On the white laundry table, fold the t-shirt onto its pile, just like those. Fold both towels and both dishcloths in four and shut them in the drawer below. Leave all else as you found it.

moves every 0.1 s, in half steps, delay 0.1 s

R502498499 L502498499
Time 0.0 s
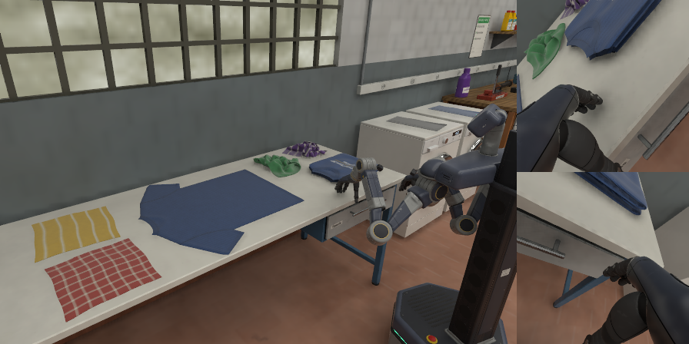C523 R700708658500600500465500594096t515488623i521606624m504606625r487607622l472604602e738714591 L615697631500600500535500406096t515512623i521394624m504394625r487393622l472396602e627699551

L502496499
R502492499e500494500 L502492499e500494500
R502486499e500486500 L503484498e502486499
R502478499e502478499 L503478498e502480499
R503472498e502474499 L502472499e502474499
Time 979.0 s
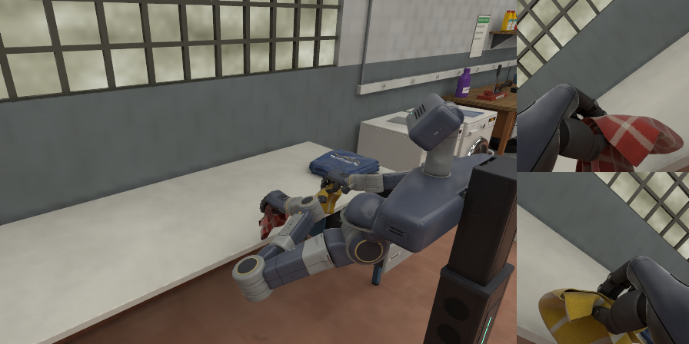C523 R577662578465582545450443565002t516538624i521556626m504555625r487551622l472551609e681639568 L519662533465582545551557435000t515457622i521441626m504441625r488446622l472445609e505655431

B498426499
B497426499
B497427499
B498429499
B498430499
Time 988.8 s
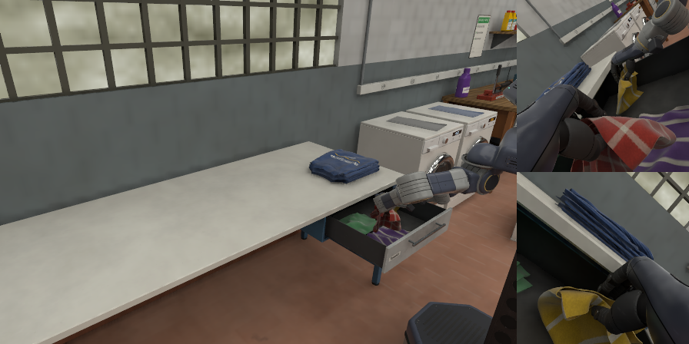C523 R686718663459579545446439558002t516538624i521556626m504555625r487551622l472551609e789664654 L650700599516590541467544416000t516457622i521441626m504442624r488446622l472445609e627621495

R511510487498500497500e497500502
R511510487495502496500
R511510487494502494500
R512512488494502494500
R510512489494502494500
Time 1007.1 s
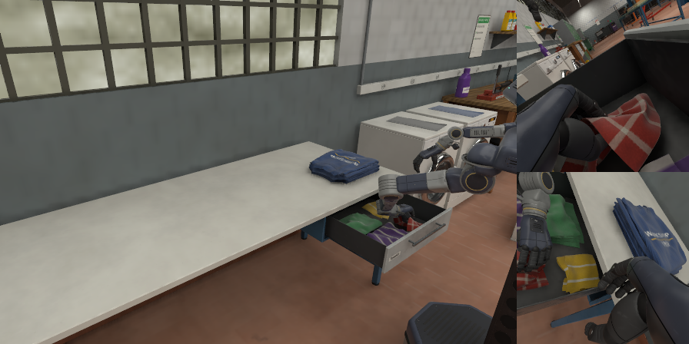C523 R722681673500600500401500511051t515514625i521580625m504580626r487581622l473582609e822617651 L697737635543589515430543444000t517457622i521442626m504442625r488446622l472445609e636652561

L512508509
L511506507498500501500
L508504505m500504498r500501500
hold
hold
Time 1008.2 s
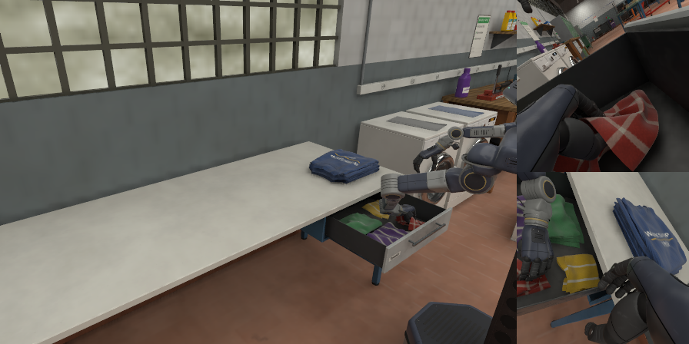C523 R722681673500600500401500511051t515514625i521580625m504580626r487581622l473582609e822617651 L702740639542590513429541443000t516456622i516441626m504443625r488448622l472446609e640654566

L503500501t501497499i505508497m500501499r500495500l500495500
L503498501t499508502i503501499m500498500r500493500l501494500
Lt498511502i501498499m500496500r500492500l501494500
L502498499t498512502i501496500m500495501r500494500l500494500
L503498501t499511501i501495500r500496500l500495500
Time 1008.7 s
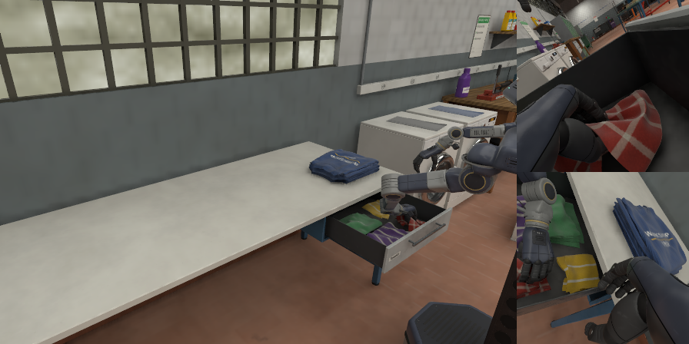C523 R722681673500600500401500511051t515514625i521580625m504580626r487581622l473582609e822617651 L702740640542590513429541443008t516464624i521441625m504440625r488440622l473439609e640654567

L503498501t499510500i500496500m500497500r500496500l500495500
L502498499t499510500i500496500m500497499r500496500l500496500
L502498499t499510500i500496500m500496499r500496500l500496500
Lt500510500i500495500m500495500r500495500l500495500
L502500499t500509501
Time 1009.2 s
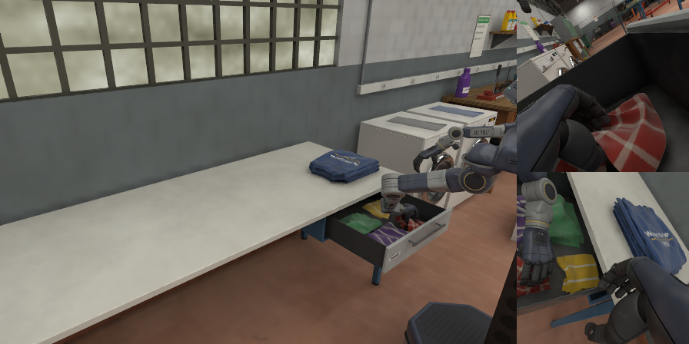C523 R722681673500600500401500511051t515514625i521580625m504580626r487581622l473582609e822617651 L703739640542590513429541443025t515475624i521434625m504434625r488434622l473432609e641654568

L503500501t500510501i500495501m500495501r500495500l500495500
Lt500510501i500497500m500497500
L499500498i500498500m500497500
L494500494499500503500i500499500m500499500
R498498497 L491502489i500499500m500499500r500499500l500499500
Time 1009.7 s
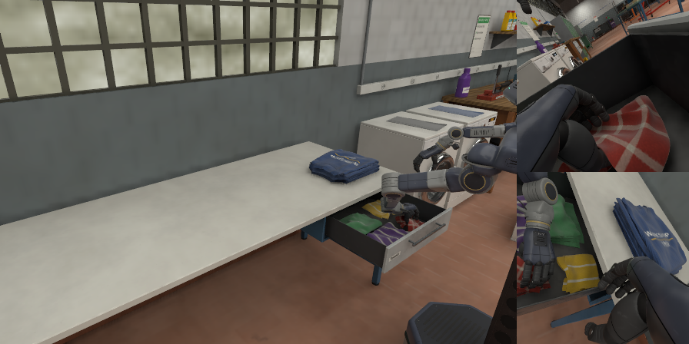C523 R722681673500600500401500511051t515514625i521580625m504580626r487581622l473582609e822617651 L703739641542590513429541443037t515481624i521429625m504429625r488428622l473426609e641653568

L488502488499500503500
L487500487498500504500t499504501i500499500m500499500
L487500487
L488500488498500501500t500498500i500502500m500501500r500506500l500506500
L488500488498500501500t501492499i500504499m500502499
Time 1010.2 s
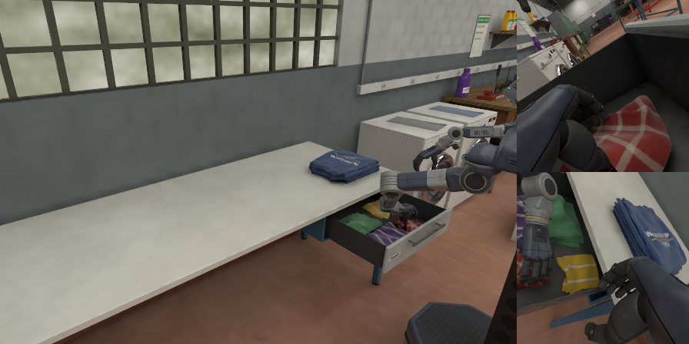C523 R722681673500600500401500511051t515514625i521580625m504580626r487581622l473582609e822617651 L700738638539591511428538442039t515482624i521428625m504428625r488428622l473426610e639651567

L488500488498500501500
L488498488499500503500t500497500i500501500r499500500l500499500
L488496488499500503500t499503501i500497501m500498501r500495500l500495500
L488496488497500502500t499505501i500495501m500497501r500493500l500493500
L488496488497500502500t500505500i500495500m500496500r500494500l500494500
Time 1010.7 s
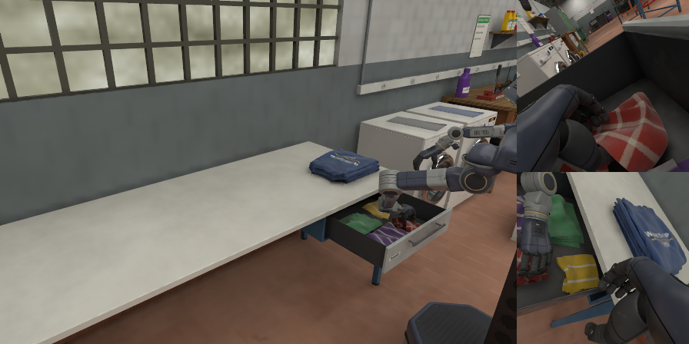C523 R722681673500600500401500511051t515514625i521580625m504580626r487581622l473582609e822617651 L697738635537592510427536441033t515477624i521430625m504429625r487430622l472428610e637649565

L488492488498500504500t500503500m500498500
L489486490495500508500t500502500m500498500r500498500
L489484490495500508500
L491484489495500508500t500501500i500499500l500499500
L488484488494500506500t500501500r500499500
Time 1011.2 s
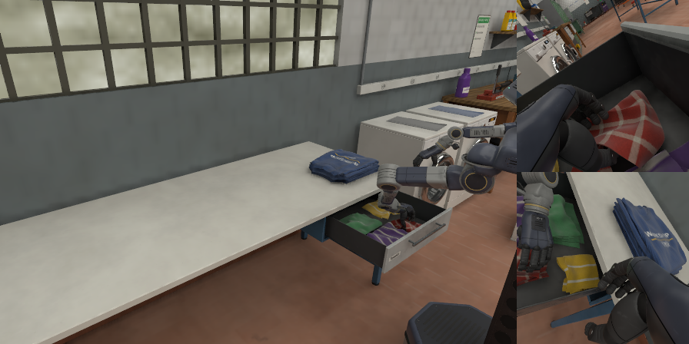C523 R722681673500600500401500511051t515514625i521580625m504580626r487581622l473582609e822617651 L694736632532594506425529440041t515481624i521426625m504425625r487425622l472423610e634643565

L489484490494500506500i500499500m500499500l500498500
L489484490494500509500t500501500
L491484489494500509500t500501500i500499500m500499500r500499500
L489484490494500506500t500501500
L489482490494500506500t500502500i500498500m500498500r500498500l500498500
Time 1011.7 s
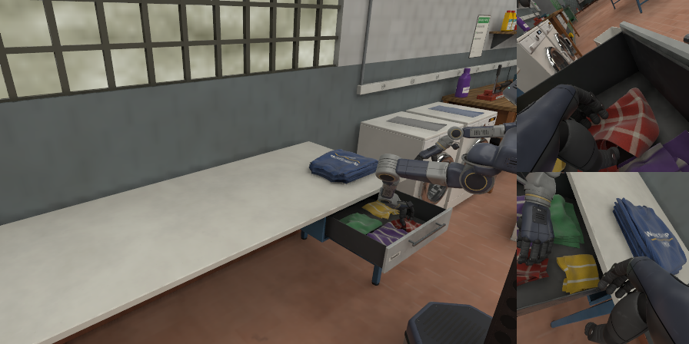C523 R722681673500600500401500511051t515514625i521580625m504580626r487581622l473582609e822617651 L690732630525597500424520438043t515482624i521424625m504424625r487424622l472421610e633634567

L487470489498500508500t500502500
L485456490502500511500t500503500i500497500m500498500r500497500l500498500
L483450492502500511500
L481448493499500510500t500503500i500498500m500498500r500497500l500498500
L480450491499498510500m500498500
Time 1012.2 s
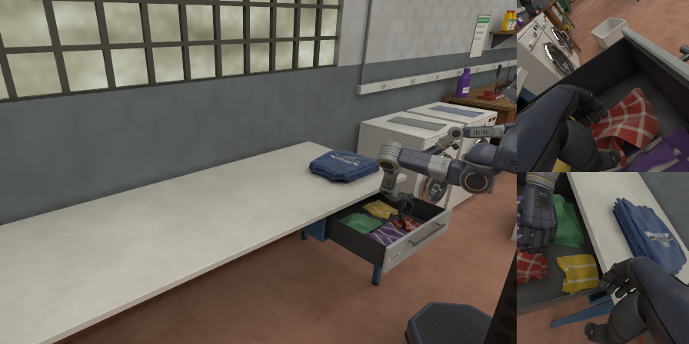C523 R722681673500600500401500511051t515514625i521580625m504580626r487581622l473582609e822617651 L686721628517599500422513438049t515485624i521421625m504422625r487420622l472419610e633621567

L483454492501498509500
L491472494501500506500
L498490497
hold
hold
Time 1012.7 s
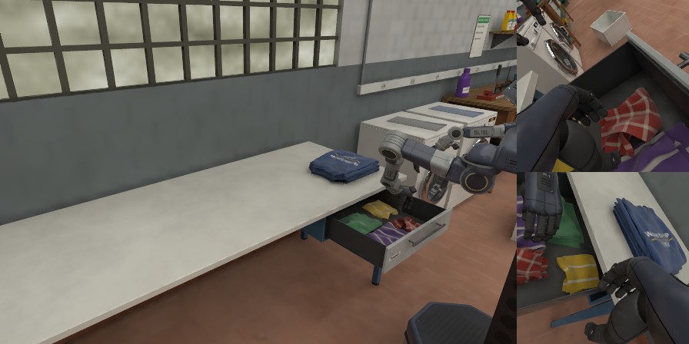C523 R722681673500600500401500511051t515514625i521580625m504580626r487581622l473582609e822617651 L683714627511599500422509438052t515487624i521420625m504420625r487419622l472418610e633609565

Rt500499500i499502500m500500499
Rt500493501i498508501m500490495r500494498l500499500
Rt500485501i496516501m501473480r501474487l502483498
Rt500479499i495518499m502467462r502463468l505462483
Rt500482497i496517497m502477458r502470453l506460461
Rm501491472r502485464l504478456
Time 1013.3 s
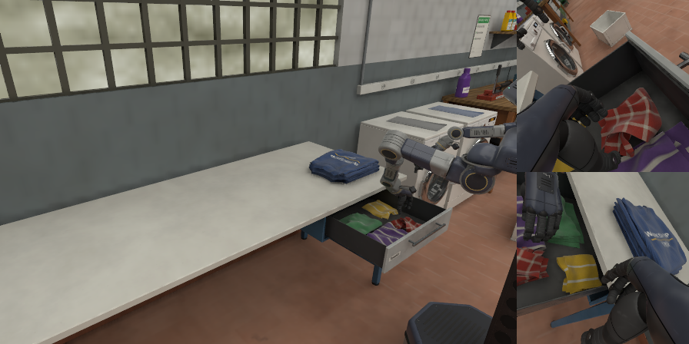C523 R722681673500600500401500511060t515499625i517596626m505552604r488554606l475561606e822617651 L683714627511599500422509438052t515487624i521420625m504420625r487419622l472418610e633609565

Rm500499489r501497482l501494472
Rt500498500m500500496r500500496
Rr500500498l501500498
Rr500500498l501500498
R499502494t501503501i500497501r500500498l500500498 L498498497
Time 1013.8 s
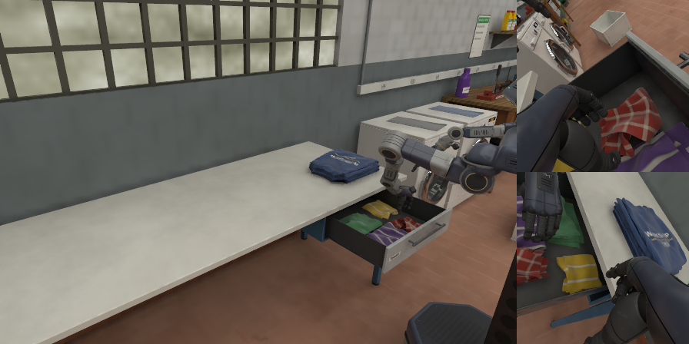C523 R722681673500600500401500511072t515488623i515606624m506544575r490540570l479538563e822617651 L683714627511599500422509438052t515487624i521420625m504420625r487419622l472418610e633609565

R488510480499500498500t500503501r500500498e485490509 L488492491501496502500
R474518462497500499500t500503501i500497501r500501497l500501499e474488516 L476486484501492502500
R467522454t500504501i500495501l500501499 L471482480501490502500
R467524454498500501500t500509502i500490502m500500498r500501498l500501498 L471482480502490503500
R470524455497502502500t500505500i500495500m500499500r500499500l500500499 L471484480502490503500
